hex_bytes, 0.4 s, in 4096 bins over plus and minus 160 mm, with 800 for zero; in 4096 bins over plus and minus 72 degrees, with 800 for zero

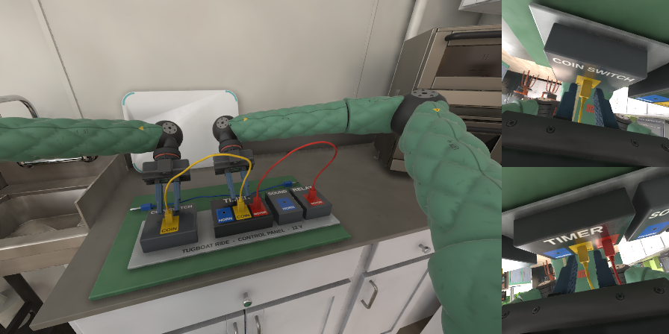R -28 294 436, 22 64 -74, 97 -3 26, 27. L -200 299 383, 19 65 -74, 96 3 27, 27. Camera 388, 0 44 90, 100 0 0

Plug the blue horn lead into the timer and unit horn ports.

8729E55B2745931A61C1483D7665F18B4918596C14
